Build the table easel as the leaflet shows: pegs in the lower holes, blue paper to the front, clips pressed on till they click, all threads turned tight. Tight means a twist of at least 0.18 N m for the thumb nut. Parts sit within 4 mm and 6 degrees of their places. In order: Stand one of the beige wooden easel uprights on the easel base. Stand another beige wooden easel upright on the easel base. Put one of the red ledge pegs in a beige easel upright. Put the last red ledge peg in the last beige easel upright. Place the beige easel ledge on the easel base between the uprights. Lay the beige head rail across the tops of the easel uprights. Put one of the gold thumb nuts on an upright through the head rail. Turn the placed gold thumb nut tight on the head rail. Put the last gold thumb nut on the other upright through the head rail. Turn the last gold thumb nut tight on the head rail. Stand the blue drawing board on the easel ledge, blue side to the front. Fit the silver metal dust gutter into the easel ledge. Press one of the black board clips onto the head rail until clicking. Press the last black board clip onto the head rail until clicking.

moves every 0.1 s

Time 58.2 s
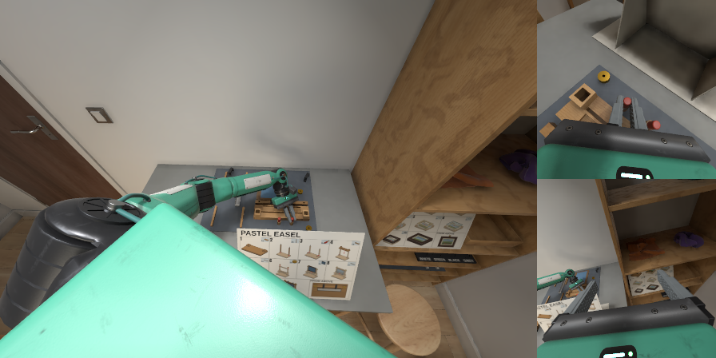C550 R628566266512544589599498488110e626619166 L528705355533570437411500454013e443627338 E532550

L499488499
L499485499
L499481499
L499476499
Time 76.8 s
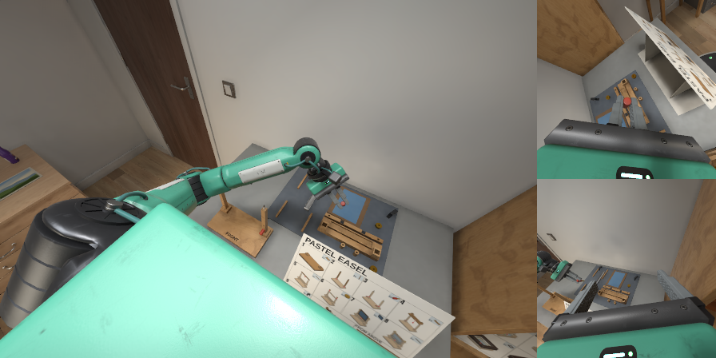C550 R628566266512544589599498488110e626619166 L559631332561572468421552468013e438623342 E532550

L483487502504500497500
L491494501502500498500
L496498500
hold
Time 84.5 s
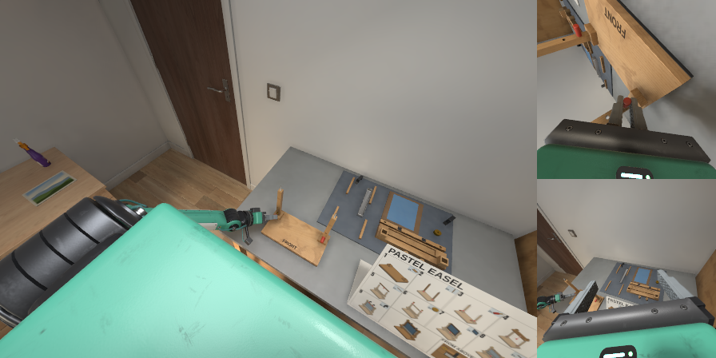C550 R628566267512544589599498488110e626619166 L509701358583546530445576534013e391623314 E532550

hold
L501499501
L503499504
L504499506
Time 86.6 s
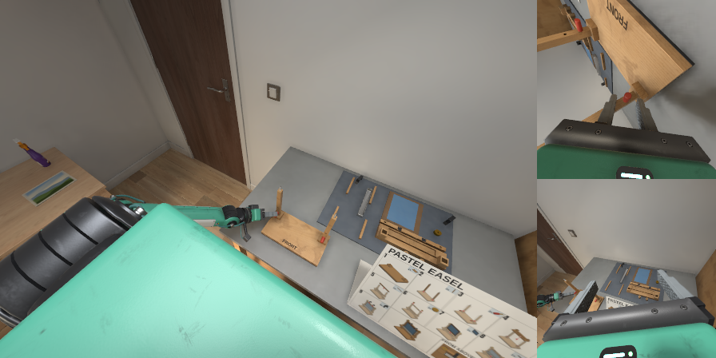C550 R628566266512544589599498488110e626619166 L506698360583547530445577533036e389620315 E532550

L484472493494497501500
L487463494491496502500
L492457495488495502500
L496453497486493502500
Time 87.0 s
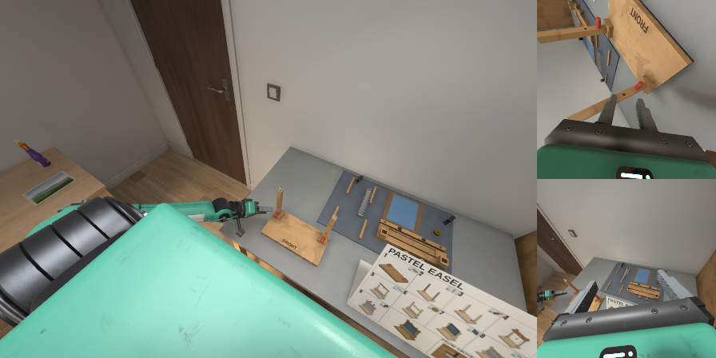C550 R628566267512544589599498488110e627619167 L501683358580553529441579519036e380615308 E532550

L499450498485492503500
L501449498485492503500
L504450500486492503500
L507451501486491503500
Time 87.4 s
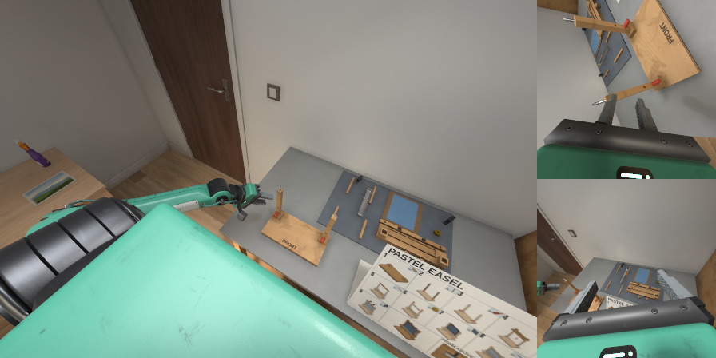C550 R628566267512544589599498488110e627619167 L501662358574563525437577494036e377614306 E532550

L511451502486490503500
L516453502486490503500
L519458503487491503500
L520466504489492503500
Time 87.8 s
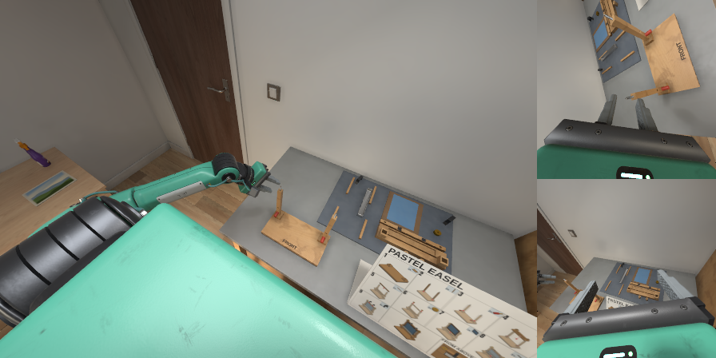C550 R628566267512544589599498488110e627619167 L506644359568570522435571472036e385617314 E532550

L517475503492494503500
L512484502495496502500
L507491501497498501500
hold
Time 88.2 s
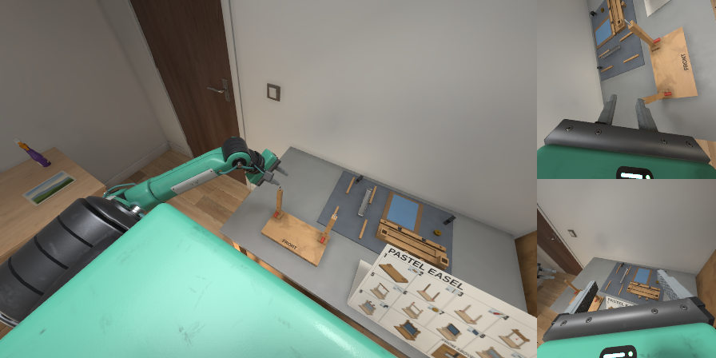C550 R628566266512544589599498488110e626619166 L513634361563575519435565459036e394620321 E532550

hold
hold
hold
hold
L499500499
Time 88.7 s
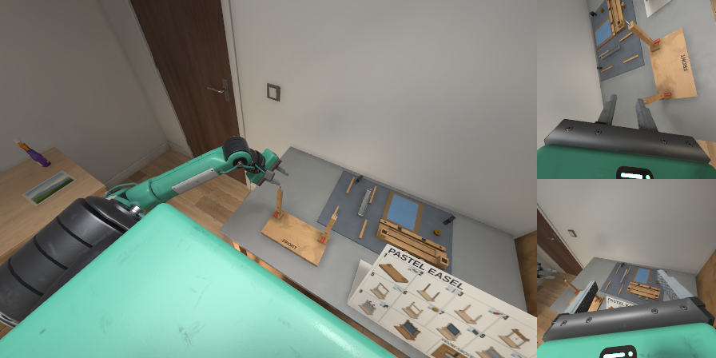C550 R628566266512544589599498488110e626619166 L513634361563575519435564459036e395620322 E532550

hold
hold
hold
R499497499 L499497499
R499491499e500491500 L499491499e502494499
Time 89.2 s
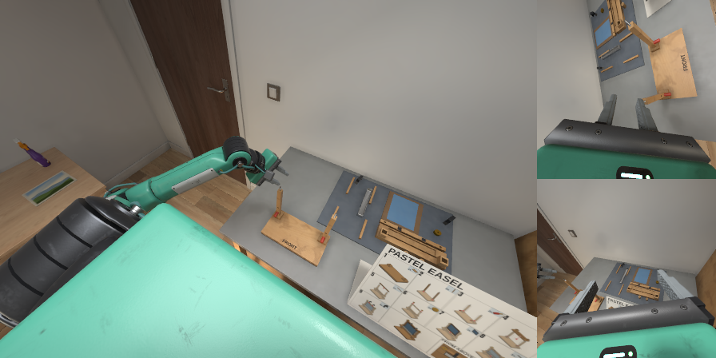C550 R628566266512544589599498488110e627619166 L513634360563575519435565459036e395620322 E532550

R499483499e500483500 L499483500e502485498
R499476499e501477500 L499476499e501479500
R499473498e504474501 L499473499e501478502
R499474499e504475501 L499475499e501478502
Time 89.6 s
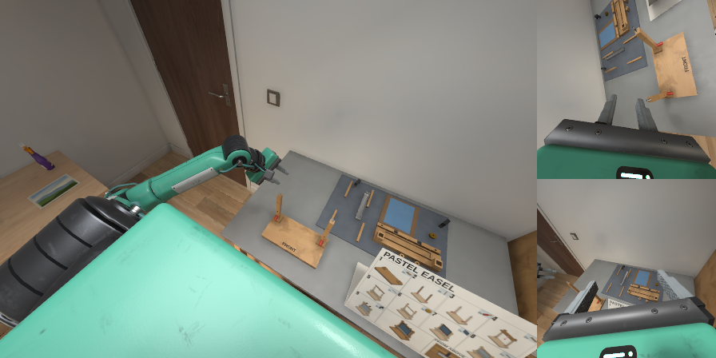C550 R628564266512544589599497488110e628619167 L513633361563575519435565459036e395622322 E532550

R499477499e502478500 L499478499e501479501
R499482499e498482500 L499481499e501481499
R499489499e494489499 L499488499e500485497
Le500493498
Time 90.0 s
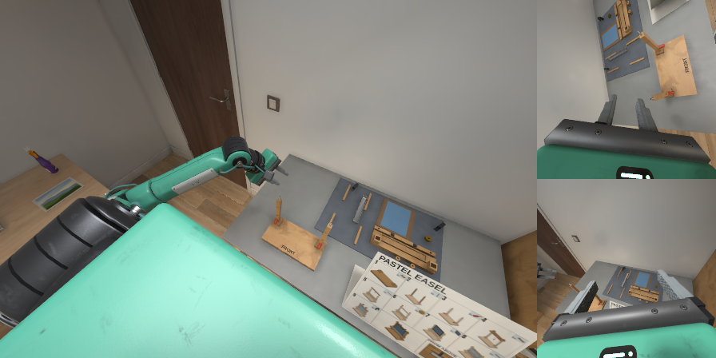C550 R628566266512544589599498488110e627619166 L513634360563575519435565459036e395621321 E532550

hold
hold
L500498500
hold
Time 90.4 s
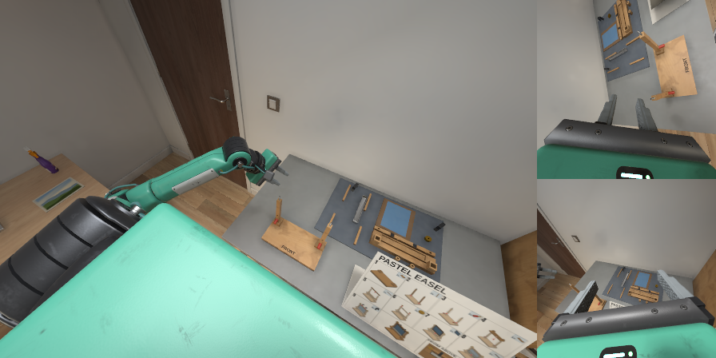C550 R628566267512544589599498488110e626619166 L513634361563575519435565459036e395621321 E532550

L499499499 B501499497
B506496487
B513492472
B519487458
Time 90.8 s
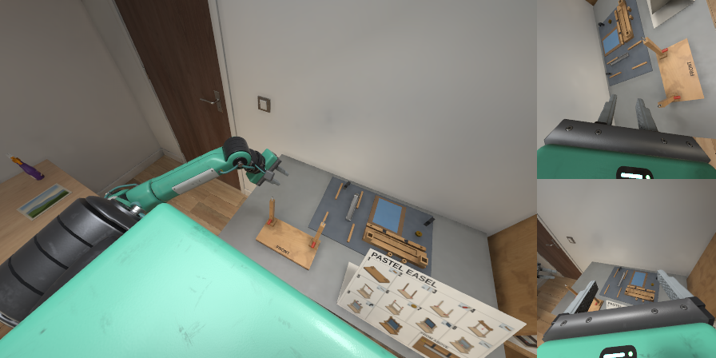C550 R628566267512544589599497488110e628619169 L514634361563575519436565459036e394621320 E532550

B524483446
B529479437
B532477431
B532476428
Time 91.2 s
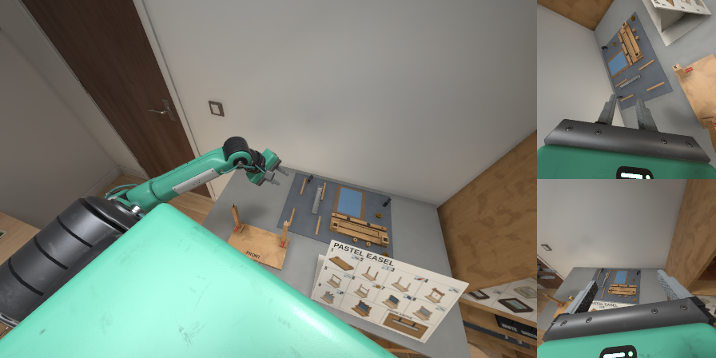C550 R628566267512544589599498488110e626619169 L513635361563575519435564459036e390621317 E532550

B532477427
B531478430
B528480436
B524482446
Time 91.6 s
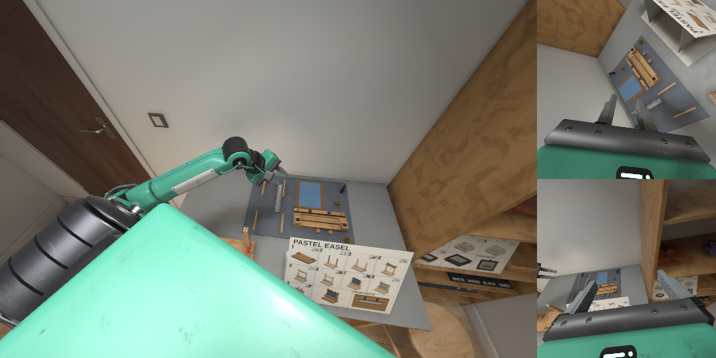C550 R628566266512544589599498488110e625619168 L513634360563575519435564459036e390621318 E532550

B519486458
B513491471
B506496486
hold
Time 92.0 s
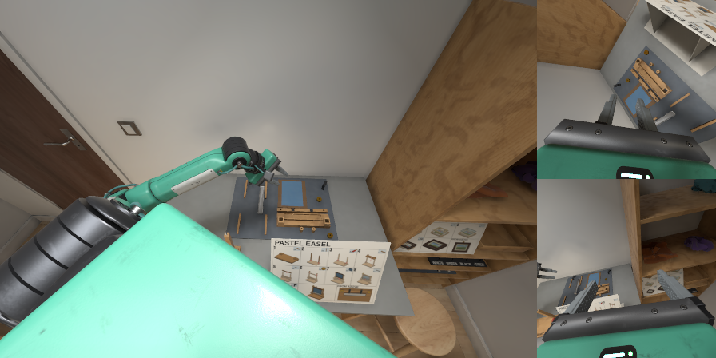C550 R627567266512544589599498488110e625619166 L512634360563575519435564459036e393620321 E532550

hold
hold
hold
hold
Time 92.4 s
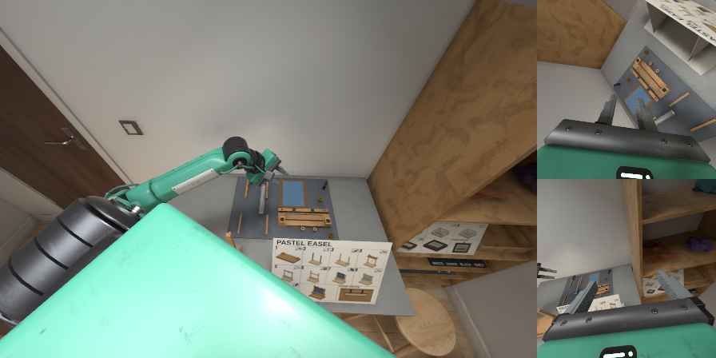C550 R628566267512544589599497488110e627619166 L513634361563575519435565459036e395621321 E532550

hold
hold
hold
hold
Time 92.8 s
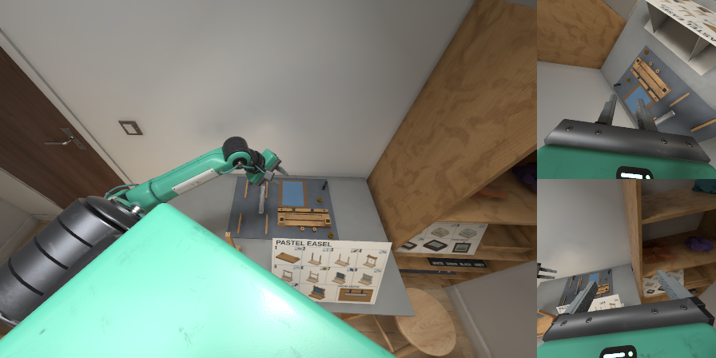C550 R628566266512544589599498488110e626619166 L513634361563575519435565459036e395621321 E532550

L504499500499499500500
L511499502497497501500
L521501504494495502500
L529505506492493503500
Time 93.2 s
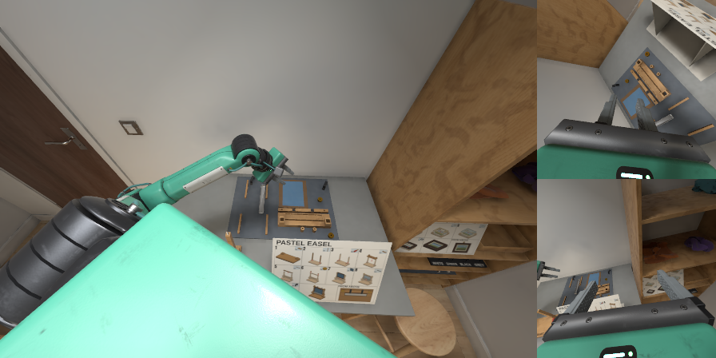C550 R628566267512544589599497488110e627619166 L518635362561577518436562454036e402624324 E532550

L535514508490490504500
L536522508489488505500
L533531507489488505500
L528538506489488505500e542517497
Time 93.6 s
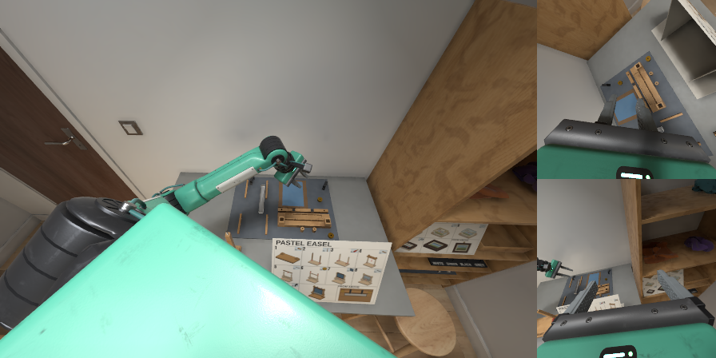C550 R628566266512544589599498488110e626619166 L535646366551585514442546432036e422631328 E532550

L522543505490487505500e537516493
L518546504490487506500e532514492
L514547504490487506500e529512492
L512549504491486506500e528511491
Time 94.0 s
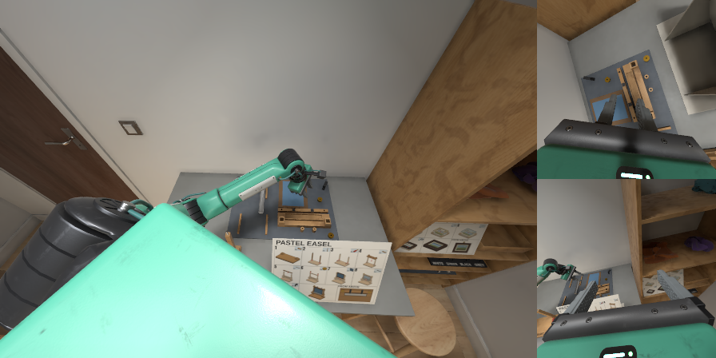C550 R628566266512544589599498488110e626619166 L543667368541591509454529416036e437637325 E532550

L509550503491486506500e526510490
L507550502492486506500e525509490
L505551501492486506500e525508490
L504551501492485506500e526506491
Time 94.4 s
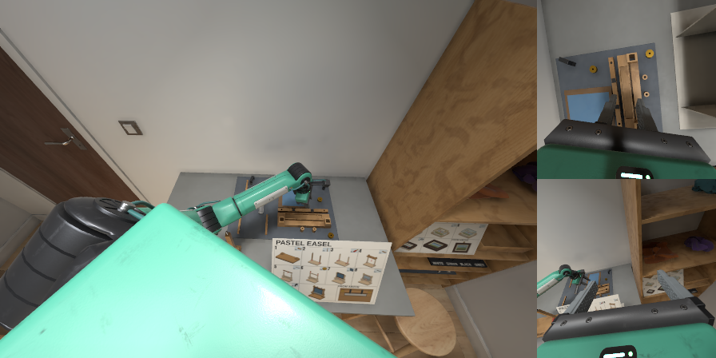C550 R628566266512544589599498488110e626619166 L546690369531595504471514405036e448641321 E532550

L502551501493485507500e526503494
L501550500494486507500e522497503
L500545499495487506500e520496504
L499536500496489505500e519496505
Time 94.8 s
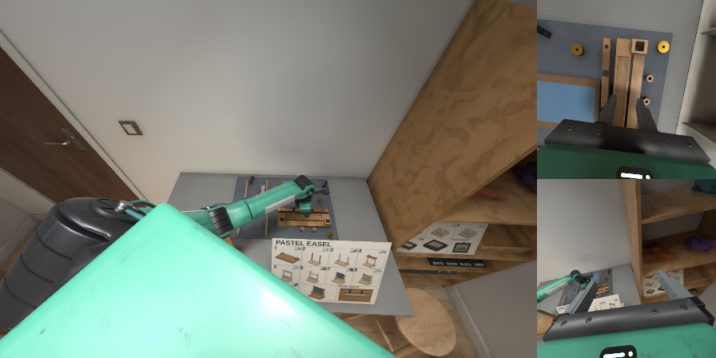C550 R628566266512544589599498488110e626619166 L547709369521598501488504401036e457641320 E532550

L499526499497493504500e514495505
L498514500498496502500e509495506
L498506499499498501500e505497503
L499501500500499500500
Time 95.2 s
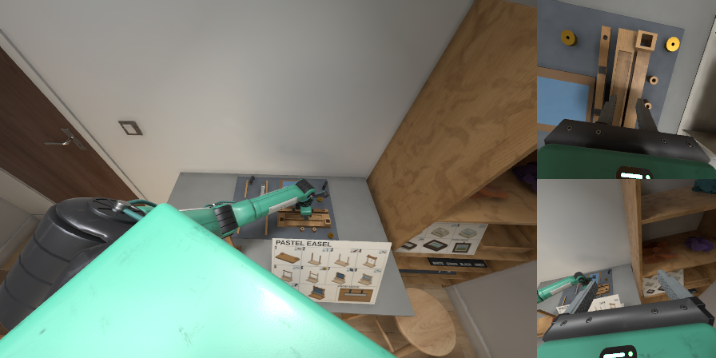C550 R628566266512544589599498488110e626619166 L547717369517599499496500400036e461640322 E532550

hold
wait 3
L499498499
L499498500
hold
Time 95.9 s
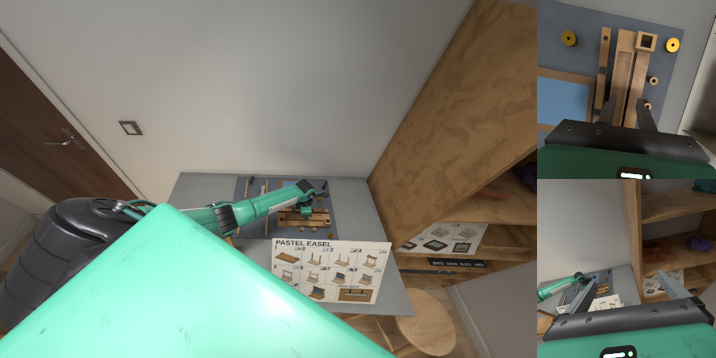C550 R628566266512544589599498488110e626619166 L547717369517599499496500400036e461640322 E532550

L499499500
hold
hold
Le499496506
Le495489516
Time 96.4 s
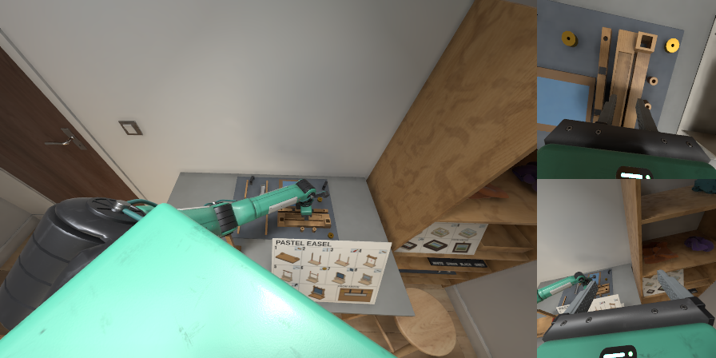C550 R628566266512544589599498488110e626619166 L548716369517599499496500400036e461639323 E532550

Le493484524
L499499501e495481525
Le497480524
L499498500e498479523
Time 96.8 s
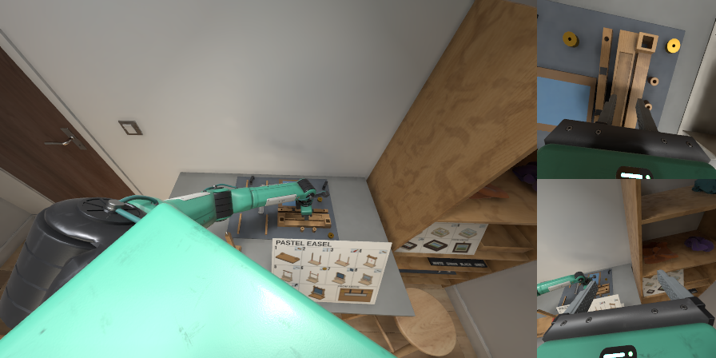C550 R628566266512544589599498488110e626619166 L548716369517599499496500400036e458632333 E532550

Le500478522
Le502477521
Le504477520
Le506477519
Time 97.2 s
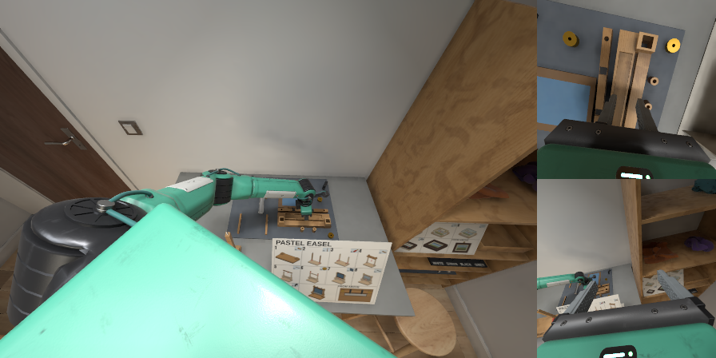C550 R628566266512544589599498488110e626619166 L548716369517599499496500400036e458622342 E532550

L499498500500500499500e508477517
Le510476516
L499498500e512477515
Le514478513
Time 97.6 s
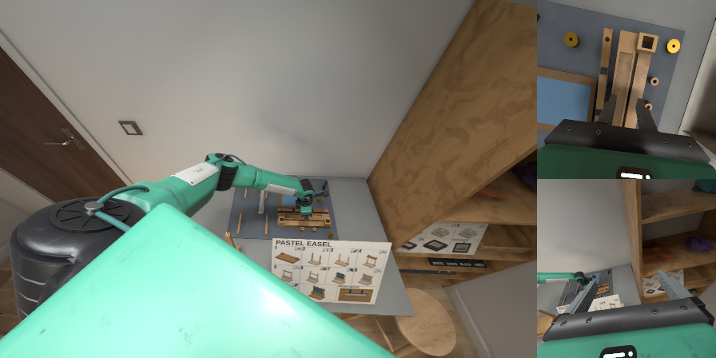C550 R628566266512544589599498488110e626619166 L548717369517598500496500400036e461612350 E532550

Le516477512
Le518477510
Le520478509
L500498499e518481506
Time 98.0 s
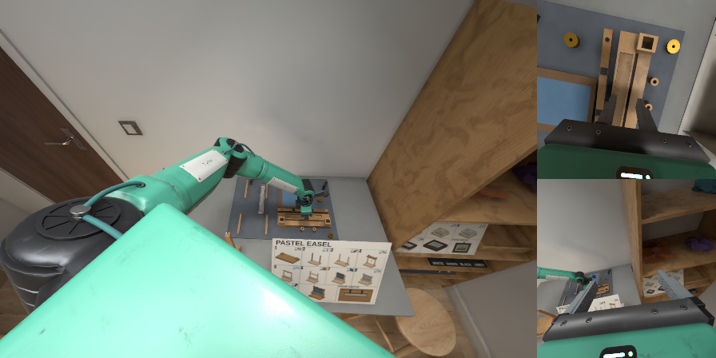C550 R628566266512544589599498488110e626619166 L547717369517598499496500400036e468601355 E532550

L499498500e511490503
hold
hold
hold
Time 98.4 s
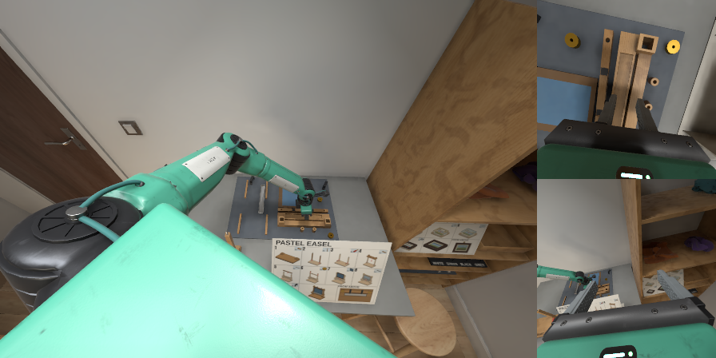C550 R628566266512544589599498488110e626619166 L547716369517598499496500400036e470598356 E532550

hold
L499499499500500500540
L499499499500500500540
L499499499500500500540
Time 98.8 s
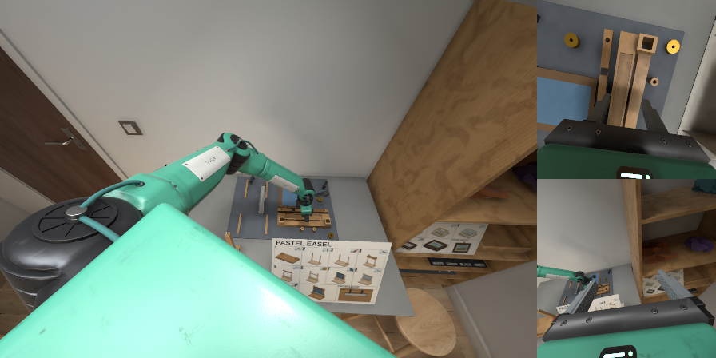C550 R628566266512544589599498488110e626619166 L547716369517599499496500400069e470598356 E532550

hold
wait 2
L499500500
L499503500
L500508499
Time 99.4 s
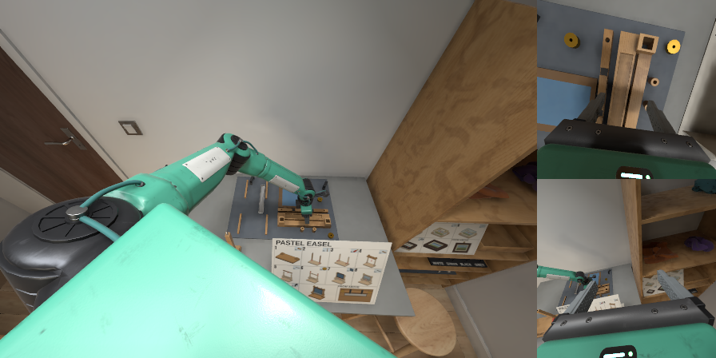C550 R628566266512544589599498488110e626619166 L548717369517599499496500400077e471599355 E532550

L500514498
L500518497499500500500
L501519498
L501519498
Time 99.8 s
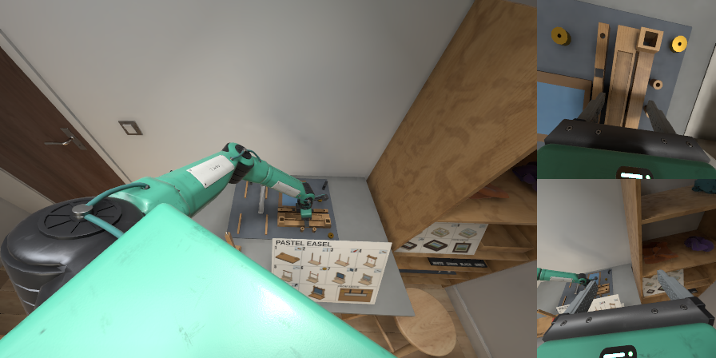C550 R628566266512544589599498488110e626619166 L548725368517599498496499400077e474605351 E532550

L502516499
L501512500
L500508500
L500504500
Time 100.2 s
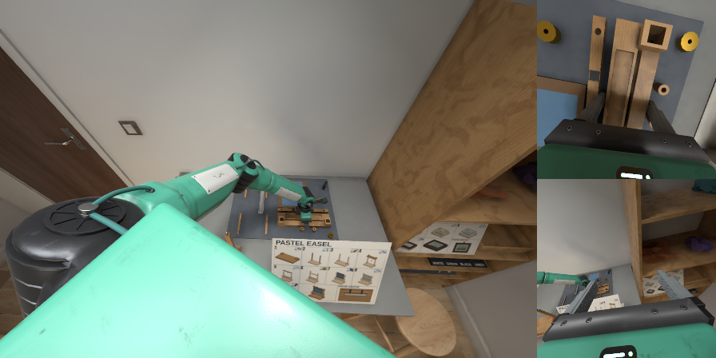C550 R628566266512544589599498488110e626619166 L549731368517599498496499400077e477611347 E532550

L499501499
hold
hold
L498499500500500500460
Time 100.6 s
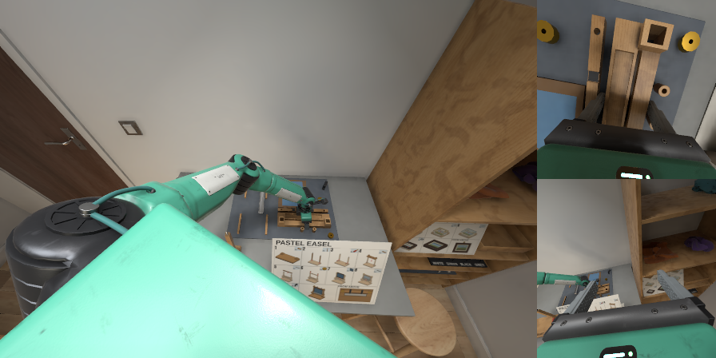C550 R628566266512544589599498488110e626619166 L549731368517599498496499400077e477611346 E532550

L498499500500500500460
L499499499500500500460
L499499499500500500490
L499499499500500500490
L499497499500500500490
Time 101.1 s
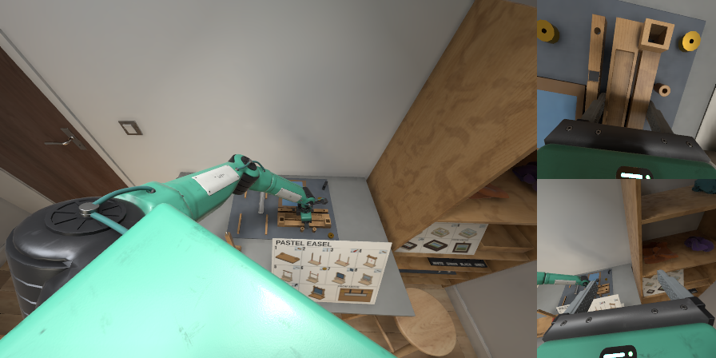C550 R628566266512544589599498488110e626619166 L549731368517599498496499400070e477611346 E532550

L499493499
L499485500500499500500
L498478500500497500500
L499468500499493501500
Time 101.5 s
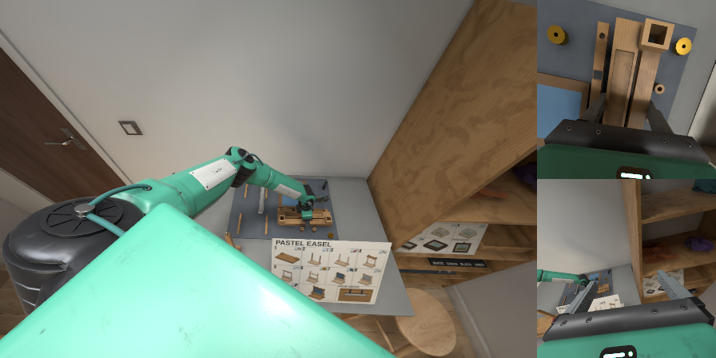C550 R628566266512544589599498488110e626619166 L549726368517599499498499400070e475607350 E532550

L499460499499490502500
L499453499499487502500
L499451498498484502500
L499449497498482502500e493463516
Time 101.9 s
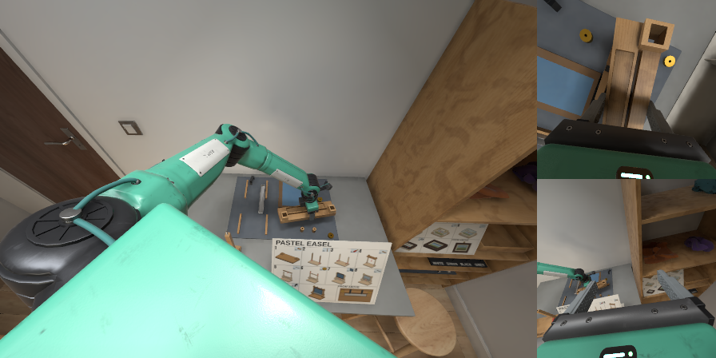C550 R628566266512544589599498488110e626619166 L549708368514599500517498402070e470593358 E532550

L499449497499482502500
L498449497499482502500
L499449495498482502500
L499449495499482502500
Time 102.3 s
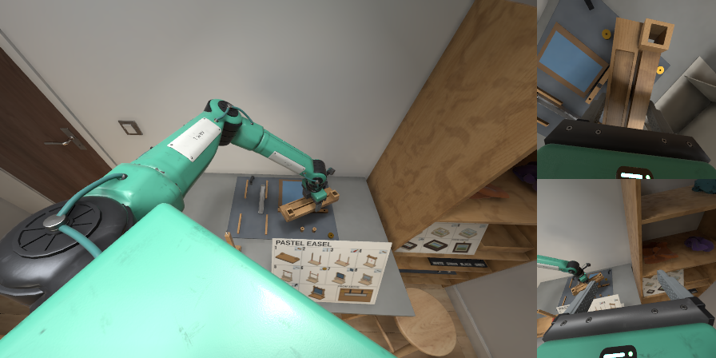C550 R628566266512544589599498488110e626619166 L549686367510599502544497410070e466577363 E532550

L500449494499482501500
L499450493499481501500e495469505
L499450492500482502500
L500450491500482502500
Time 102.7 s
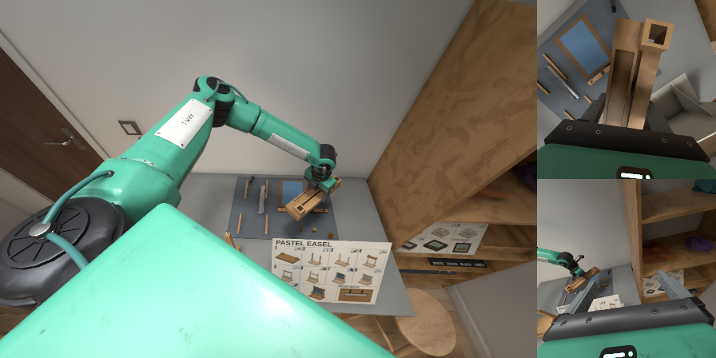C550 R628566266512544589599498488110e626619166 L549662364506600505569499428070e464564366 E532550

L500450489500482501500
L500451487500482501500
L500452486500482501500
L500453483500482501500e503472498
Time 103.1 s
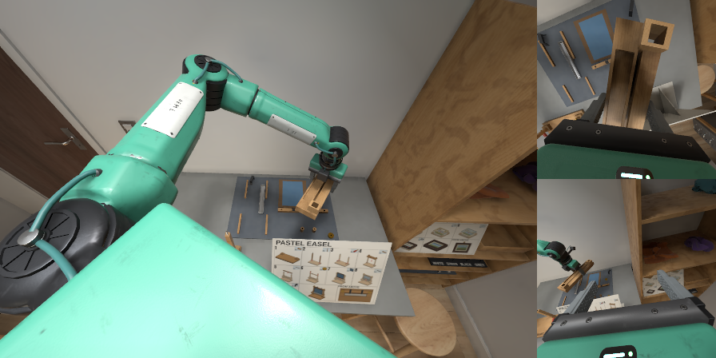C550 R628566266512544589599498488110e626619166 L549642358503600507586501450070e462552366 E532550

L500454480500482501500e505472497
L501458474500482501500e508475496
L501464470501482501500
L501477466501482501500
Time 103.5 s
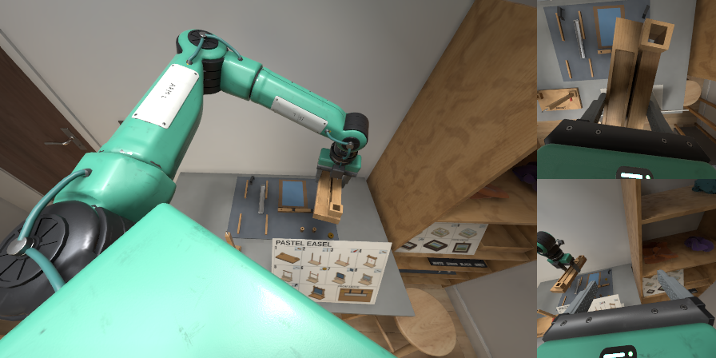C550 R628566266512544589599498488110e626619166 L550625347500600509597503475070e464540365 E532550

L502489463501482500500
L502506464501482500500
L501520467501482500500
L500529474501484501500
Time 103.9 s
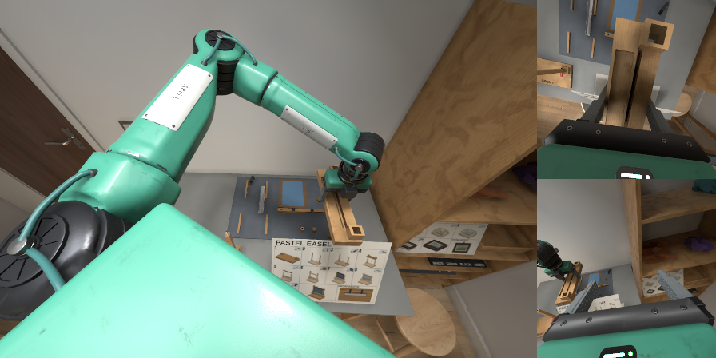C550 R628566266512544589599498488110e626619166 L551630333496599511600504502070e473540363 E532550

L500530481501487500500
L499524488501490500500
L498515493501494500500e510507498
L498506497500497500500
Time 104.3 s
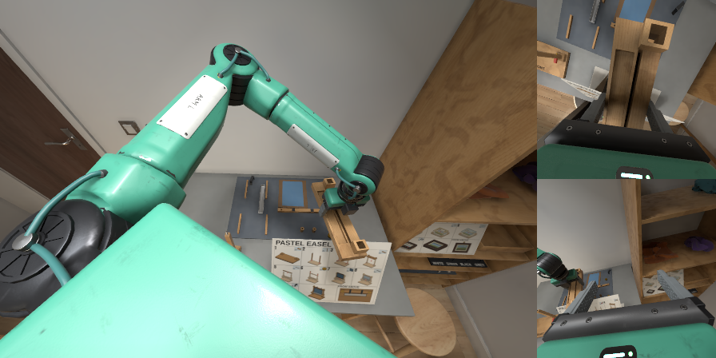C550 R628566266512544589599498488110e626619166 L552640328494599512599504514070e479546362 E532550

hold
hold
hold
B500500501
B500500507
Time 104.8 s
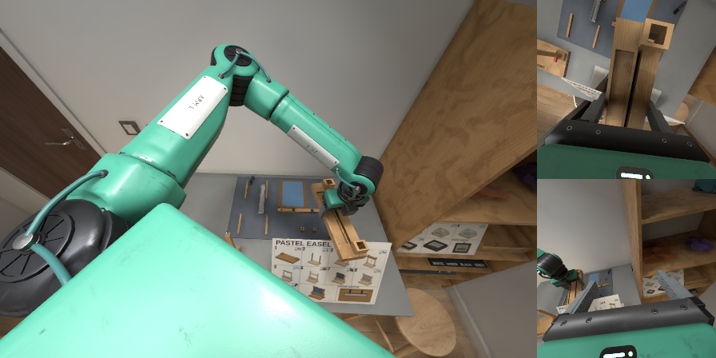C550 R628567266512544589599498488110e625619166 L552640328494599511599504515070e480546362 E532550

B500500516
B500500525
L497498500500500499500 B500500534
B500501543
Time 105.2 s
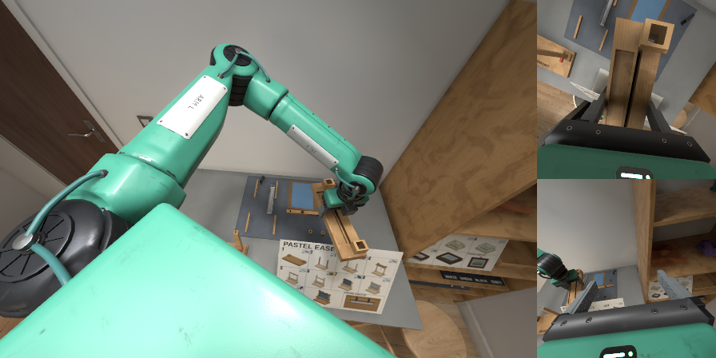C550 R627567266512544589599498488110e624619164 L551640328494599512599504515070e482546362 E532550

B500501551
B499501558
B499500564
B499500569
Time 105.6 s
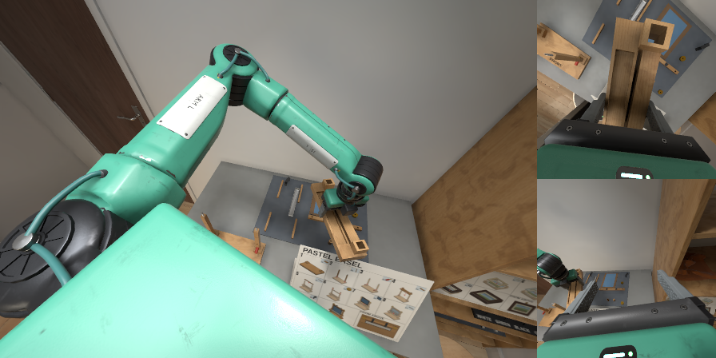C550 R627566266512544589599498488110e624619163 L551640328495599512599504515070e483546362 E532550

B500501574
L499499499 B500501578
B500501580
B499501581
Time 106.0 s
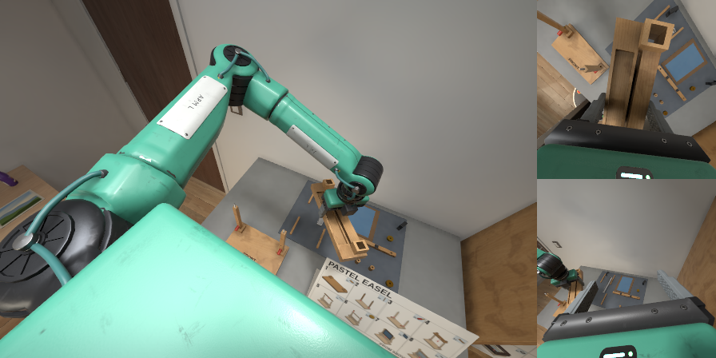C550 R627567266512544589599498488110e624619162 L551640328494599511599504515070e484546362 E532550

B499501582
B499501581
B500501578
B500500575
